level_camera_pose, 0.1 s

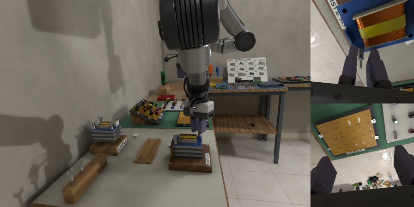R 153 125 1125, 0 100 0, 30 0 95, 94. L 141 271 647, 0 100 0, -75 0 67, 18. Base. Camera 379, -2 25 97, 100 7 0
R538531531500600500530500595094 L535568412500600500425500567018 B500500500

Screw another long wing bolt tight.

L535568411500600500426500567036
